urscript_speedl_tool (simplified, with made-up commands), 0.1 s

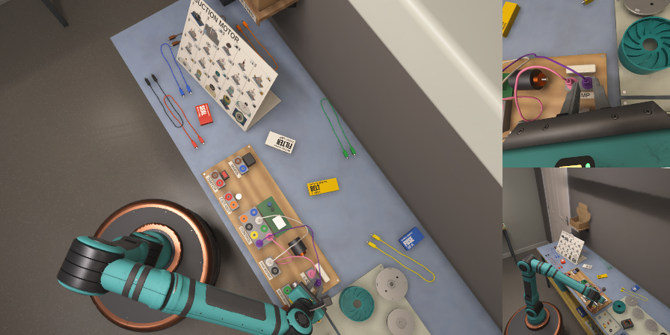R 203 1202 -119, 44 80 41, 68 0 -73, 24. Base. Camera 1268, -1 97 23, 100 1 0

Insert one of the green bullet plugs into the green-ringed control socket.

speedl(in_tool([0.087, -0.049, -0.114, 0.12, -0.32, -0.26]), a=5)
rq_move(200)
set_base([0.000, 0.000, 0.00])
